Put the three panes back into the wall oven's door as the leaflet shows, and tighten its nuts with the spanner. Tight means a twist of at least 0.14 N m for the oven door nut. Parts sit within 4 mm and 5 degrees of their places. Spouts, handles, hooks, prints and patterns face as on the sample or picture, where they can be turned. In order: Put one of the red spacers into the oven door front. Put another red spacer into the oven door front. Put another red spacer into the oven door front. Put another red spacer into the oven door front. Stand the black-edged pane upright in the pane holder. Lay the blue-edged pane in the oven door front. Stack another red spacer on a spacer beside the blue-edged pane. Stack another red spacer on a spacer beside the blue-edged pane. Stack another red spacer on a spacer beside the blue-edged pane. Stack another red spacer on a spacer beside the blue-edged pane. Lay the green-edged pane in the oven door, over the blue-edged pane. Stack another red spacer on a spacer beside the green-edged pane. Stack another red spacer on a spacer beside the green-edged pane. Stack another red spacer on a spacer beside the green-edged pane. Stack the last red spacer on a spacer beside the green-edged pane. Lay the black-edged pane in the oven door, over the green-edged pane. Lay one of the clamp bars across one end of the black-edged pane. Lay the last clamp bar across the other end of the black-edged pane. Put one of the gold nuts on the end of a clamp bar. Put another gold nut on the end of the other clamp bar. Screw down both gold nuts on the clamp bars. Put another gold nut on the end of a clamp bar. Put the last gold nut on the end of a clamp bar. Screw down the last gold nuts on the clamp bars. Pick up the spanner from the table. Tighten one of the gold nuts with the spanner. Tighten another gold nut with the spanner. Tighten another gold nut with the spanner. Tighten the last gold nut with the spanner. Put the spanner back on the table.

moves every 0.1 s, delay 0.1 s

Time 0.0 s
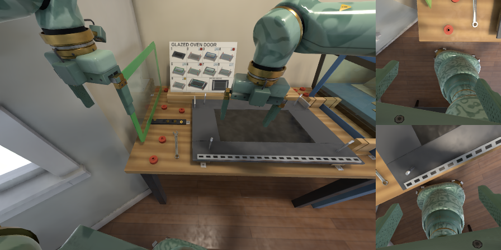C545 R540565318500600501597500475110e596508272 L450551316501600500597499476110e383513291 E514546

hold
L500500499 E490499
R500500499 E465495
E432490
E402486
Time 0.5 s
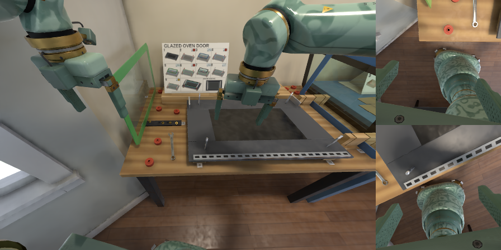C545 R533566321500600500599500483110e593508280 L443551311501600500599499483110e379513282 E509545

R500499500 E386484
L500499500 E388484
E409487
E443492
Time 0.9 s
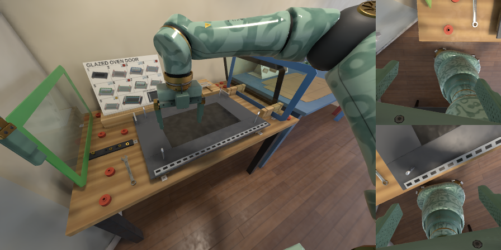C541 R488567327500600500596500529110e560510317 L412552277501600500595499530110e369514221 E482541

hold
hold
hold
hold
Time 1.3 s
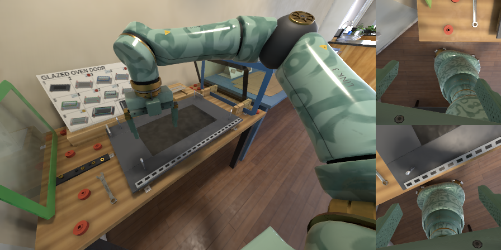C540 R475567324500600500590500543110e547510324 L407553264501600500590499543110e371515203 E474540

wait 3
R500500498
R499501496498501501500
R497501493496503502500e500502501
R495502490494505503500e500500500
R493503486492506503500e499503501
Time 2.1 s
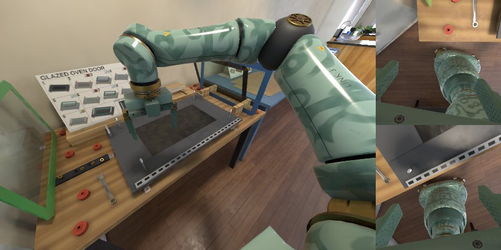C540 R474568323498600497591503541110e547511325 L407553264501600500590499543110e371515203 E474540

R491503482490508503500e499505502
R489502478488510504500e499505502
R488501475485512505500e501505502
R486500473482514505500e502507503
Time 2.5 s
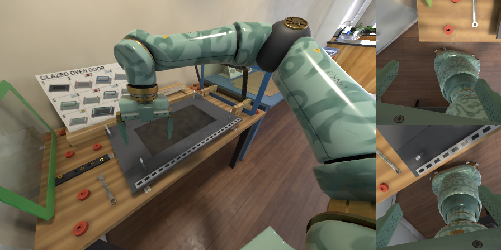C540 R470569315492598483595513528110e547512325 L407553264501600500590499543110e371515203 E474540

R483497471480517504500e499508503
R481493470478519503500e501508503
R479490469475522502500e500509504
R477485470472524501500e501509504
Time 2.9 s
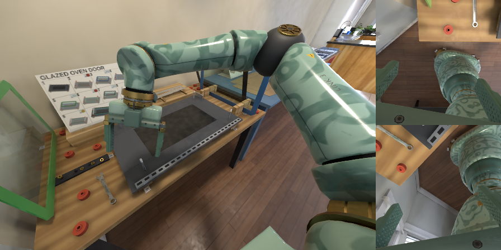C540 R462568302478588459597523498110e546515326 L407553264501600500590499543110e371515203 E474540

R475482472469526499500e499509503
R473478477466528497500e500512504
R471474482464529494500e500513504
R470473489461531491500e499514504
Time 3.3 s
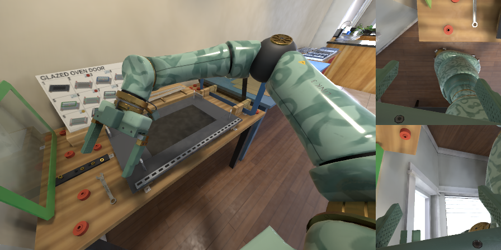C540 R451561291458564436587510452110e546519328 L407553264501600500590499543110e371515203 E474540

R469471498458532489500e500511503
R469474507455532486500e500512503
R469478516452533483500e501516504
R470485525450532481500e502517504
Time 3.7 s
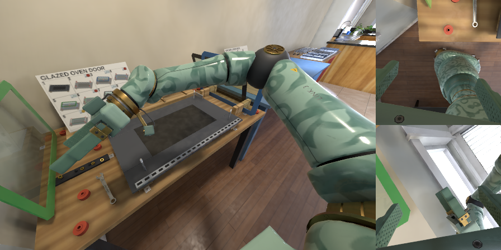C540 R437549289433530432554456428110e546524329 L407553264501600500590499543110e371515203 E474540

R473492531448532479500e501514503
R478499531448530476500
R483506526448528473500
R488510517448526471500
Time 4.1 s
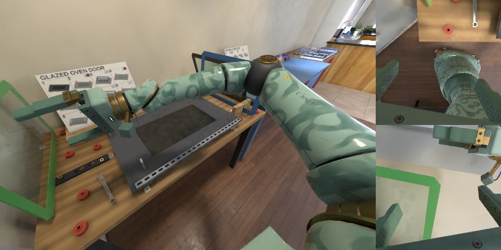C540 R426545302411510455503404472110e546528330 L407553264501600500590499543110e371515203 E474540

R495512509450525472500
R500512506454525473500
R504509508455527474500
R507505514457530477500e501477494
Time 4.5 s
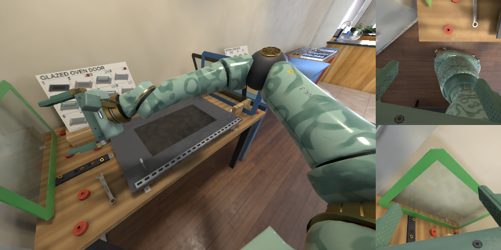C540 R423550307405524479469421552110e545523329 L407553264501600500590499543110e371515203 E474540

R510503521460533479500e502479493 Le500500500
R515505527467533480500e502486495
R522512530474532479500e503491497
R528519528481529477500e501493497
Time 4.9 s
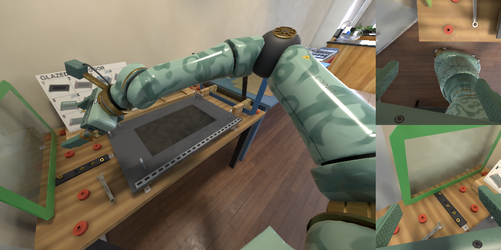C540 R427552316412548502490476597110e546515326 L407553264501600500590499543110e371515203 E474540

R532523523486524477500e500495498
R535523517488520477500e501495498
R537520512489517477500e499498499
R538516506491514478500e499498499
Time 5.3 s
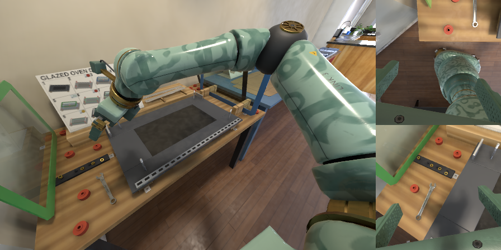C540 R441562326437576516524499597110e547513326 L407553264501600500590499543110e371515203 E474540

R537512502492511479500e499498499
R535509499492509480500e499498499
R532506497492508482500e499498499
R529503496493506484500e498498499
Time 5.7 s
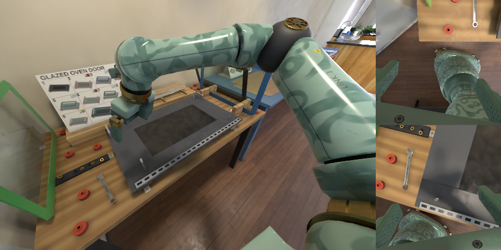C540 R457567327467594513542503591110e547512325 L407553264501600500590499543110e371515203 E474540

R525500496494504486500e499498499
R522499495495503488500e499498499
R519498496496502490500e499498499
R515497497497501491500e500498499
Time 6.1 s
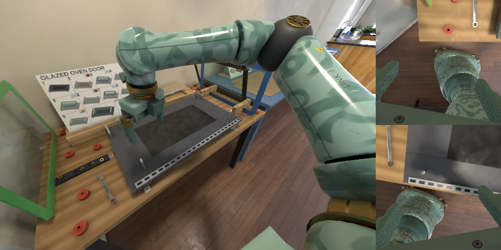C540 R469568325488599505549502587110e547511325 L407553264501600500590499543110e371515203 E474540

R512498497497500493500e499498499
R509498498498500495500e499500500
R506499499
R503499499500500499500
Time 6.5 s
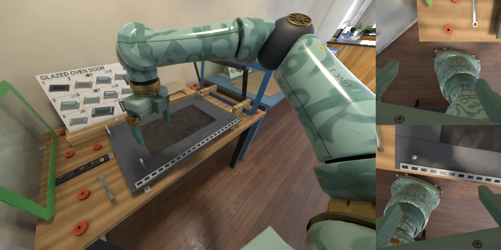C540 R474567324499600500550500586110e547511325 L407553264501600500590499543110e371515203 E474540

R501499499500500499500
hold
hold
hold
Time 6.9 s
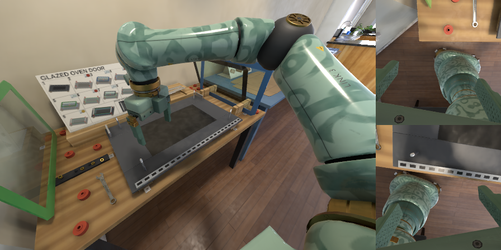C540 R475567324500600500550500586110e547511325 L407553264501600500590499543110e371515203 E474540

L501507501500500500460
L501517503500499500460
L502528505500499500460
L503537507500499500477
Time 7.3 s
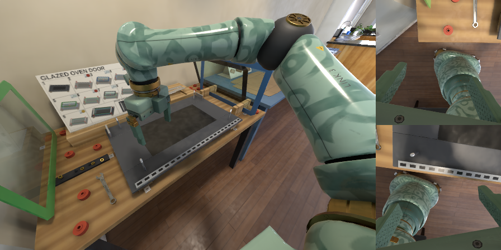C540 R475567324500600500550500586110e547511325 L407557265500600500590499544073e371517204 E474540

L503544509501498500500
L503547509
L504548509501499500500
L504549510500498500500
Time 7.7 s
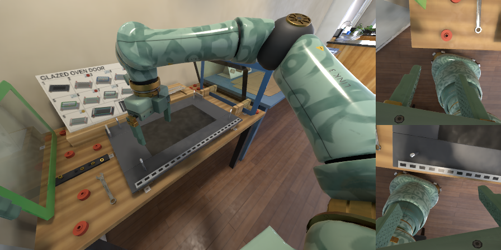C540 R475567324500600500550500586110e547511325 L408576269500600500589500546050e369525208 E474540

L503549511500498500500
L503549510501498500500
L504549510
L503548510501498500500
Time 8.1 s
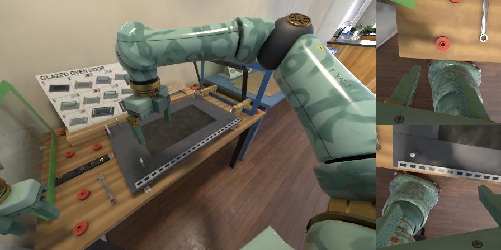C540 R475567324500600500550500586110e547511325 L409598273500600499588501548050e368534215 E474540

L503545508
L502540505501499499500
L501530503
L500519501
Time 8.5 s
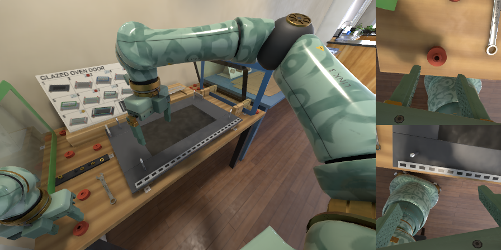C540 R475567324500600500550500586110e547511325 L410619276500600500587500550050e369544221 E474540

L500509500
hold
hold
hold
hold
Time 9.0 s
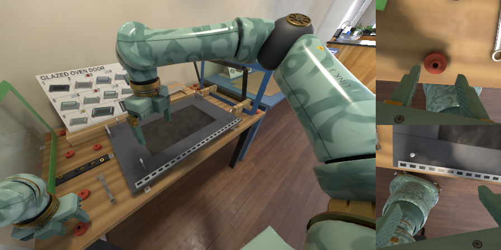C540 R475567324500600500550500586110e547511325 L410624277500600500587500550050e369547221 E474540

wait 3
L499506499
L497514499
L497518500
L498519500
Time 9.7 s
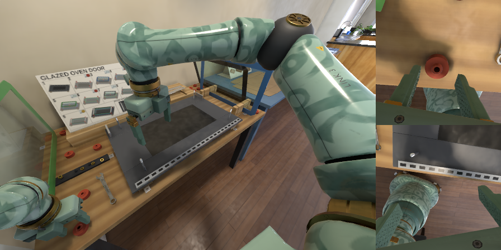C540 R475567324500600500550500586110e547511325 L409628277500600500587500550050e369549221 E474540

L499517500
L500513499
L500507499
hold
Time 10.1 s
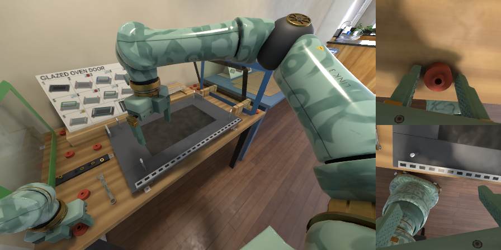C540 R475567324500600500550500586110e547511325 L409635277500600500587500550050e370553222 E474540

hold
L500499500500500500495
hold
L501500500500500500495
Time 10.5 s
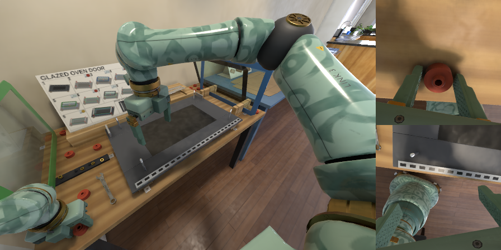C540 R475567324500600500550500586110e547511325 L408635277500600500587500550045e370553222 E474540

hold
L500499499500500500495
L500499499
L500499500500500500495
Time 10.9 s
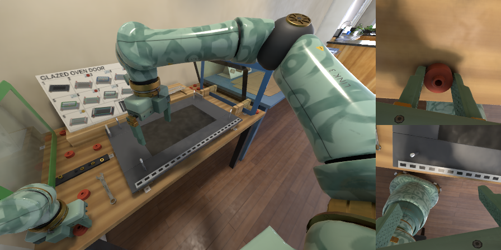C540 R475567324500600500550500586110e547511325 L409635277500600500587500550037e370553222 E474540

hold
L500500500500500500495
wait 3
R508500502
R517500504
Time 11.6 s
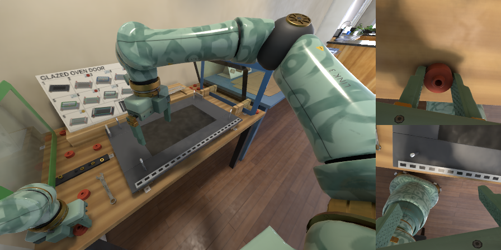C540 R475567324500600500550500586110e547511325 L409635277500600500587500550037e370553222 E474540

R529500507 L501499499
R538500510
R545500511
R548501512
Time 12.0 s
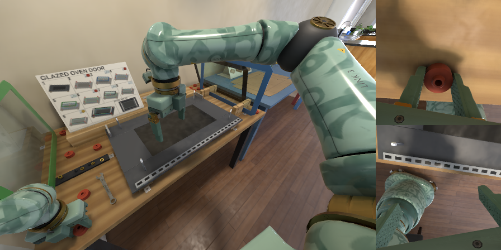C540 R489568328500600500550500586110e559512325 L409635277500600500587500550037e370553222 E474540

R545501512
R539500510
R529500507
R519500505
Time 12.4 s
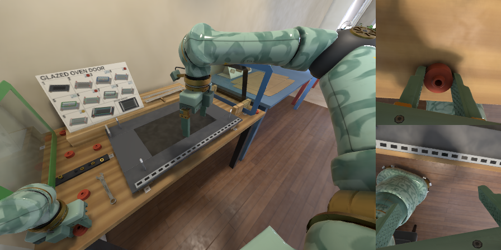C540 R507568333499600501550500586110e578515323 L409635277500600500587500550037e370553222 E474540

R510500502
hold
hold
hold
L500492500
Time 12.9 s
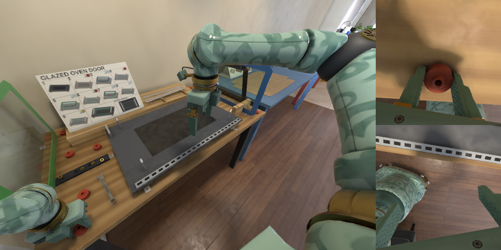C540 R511568333500600500550500586110e582516322 L409635277500600500587500550037e370553222 E474540

L500482500500500501500
L502472501500499501500
L505465505500498500500
L514466516500496500500
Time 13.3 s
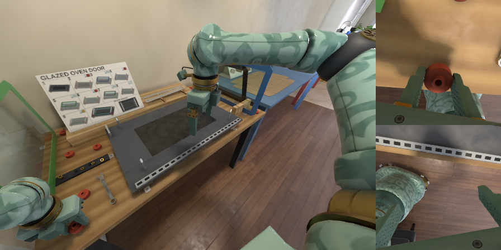C540 R511568334500600500550500586110e582516322 L409626277500600500586500551037e369550221 E474540

L524473527500494500500
L529477532499493500500e516482544
L531477533500492500500
L530477533500492500500
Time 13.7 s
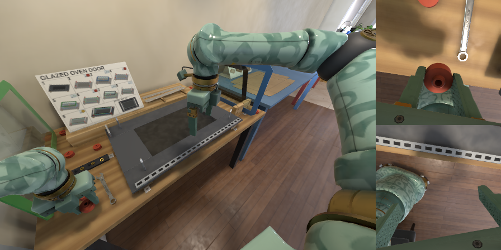C540 R511568333500600500550500586110e582516322 L420614289500600500581501559037e374541234 E474540

L530477533500492500500
L531477533501492500500
L531477533501492500500
L530477533500493500500
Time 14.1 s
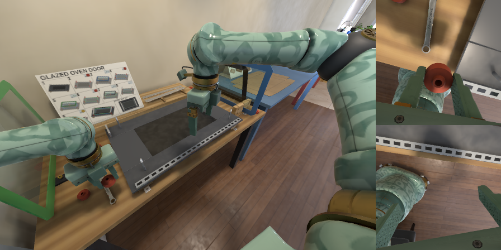C540 R511568333500600500550500586110e582516322 L434603304500600500573500569037e384534251 E474540

L530478533500493500500
L528480530501493500500
L525482526501493500500
L517486519501495500500
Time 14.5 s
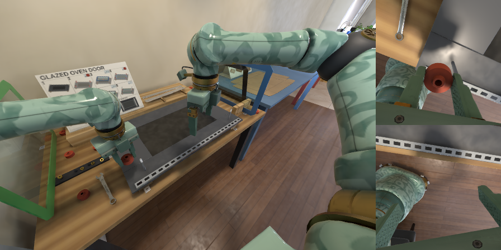C540 R511568333500600500550500586110e582516322 L447594318499600499565501576037e399528264 E474540

L511491513501497500500
L505495506
L502498501
hold
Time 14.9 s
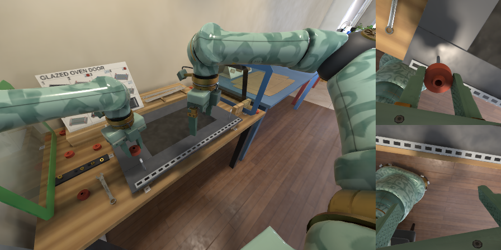C540 R511568333500600500550500586110e582516322 L451591323499600500561500579037e406525268 E474540

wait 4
L499500499
hold
hold
hold
L504506498
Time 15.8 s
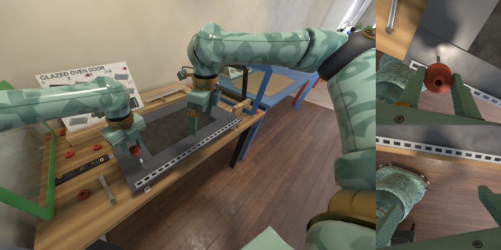C540 R511568333500600500550500586110e582516322 L451591323500600500561500579037e406525268 E474540

L507513496
L507515496
L505515497
L503514498
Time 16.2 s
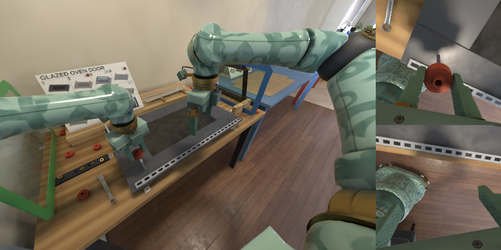C540 R511568333500600500550500586110e582516322 L453596322499600500561500579037e406528269 E474540

L502514498
L500515499
L500517500
L500524500
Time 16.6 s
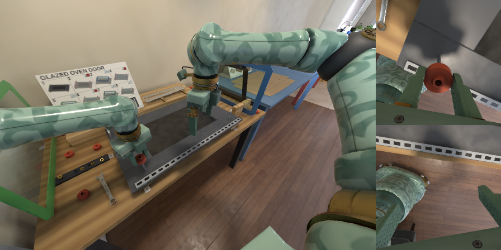C540 R511568333500600500550500586110e582516322 L454602321499600500561500579037e407532269 E474540

L500529499
L501527499
L501524499
L500518499
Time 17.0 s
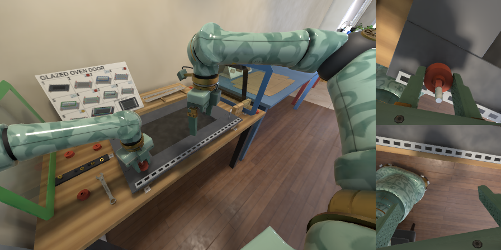C540 R511568333500600500550500586110e582516322 L454614321499600500561500579037e407539270 E474540

L500511499500500500513
L500505499
hold
hold
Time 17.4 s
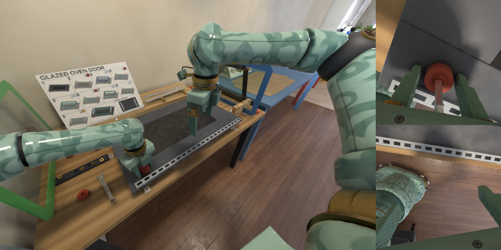C540 R511568333500600500550500586110e582516322 L454620321499600500561501579050e408543271 E474540

hold
L500499500
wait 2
R498492497499500500460 L500493500
R495485494499500500460 L500485500
R494482492500500500460 L500476499
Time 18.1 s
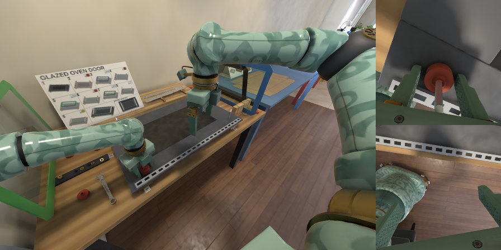C540 R511567333500600500550500586101e582515321 L454619321499600500561501579050e408542271 E474540

R495485492501500500479 L500469499
R498491495 L500462499
L500458500
L500461500
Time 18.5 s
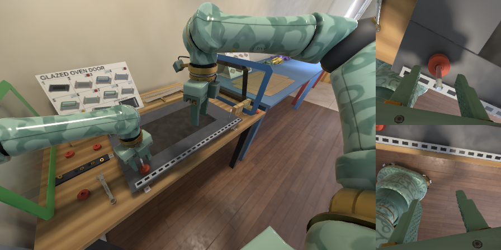C540 R509561330500600500551500586050e580511321 L454606321499600500561500579050e407534270 E474540

L500467499
L500476499
L500485499
L501492500
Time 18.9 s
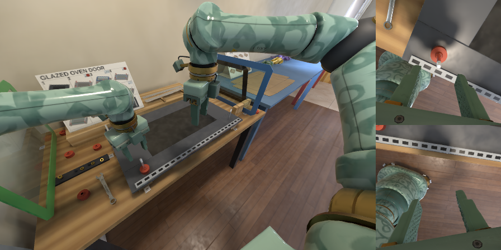C540 R509561330500600500551500586050e580511321 L454591321499600500561500579050e407525268 E474540

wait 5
R500499499
hold
hold
hold
